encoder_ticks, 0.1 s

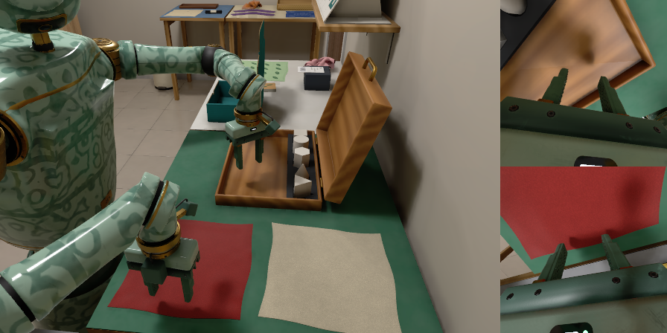R joints 83 67 -74 127 118 -113 12, 424 -285 824, -1 0 -100, 100 -10 -1, 57. L joints 98 29 -83 99 123 -116 54, 528 111 854, 0 0 -100, -81 -59 0, 49. Torso joints 200. Base. Camera 612 -658 1360, -9 82 -56, 100 10 -1
2989,2807,1210,3498,3388,765,2184,57,3159,2381,1103,3173,3442,733,2660,49,200,0,0,2048

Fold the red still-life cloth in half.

2959,2809,1214,3489,3349,790,2130,57,3144,2294,1100,3200,3435,728,2587,52,200,0,0,2048
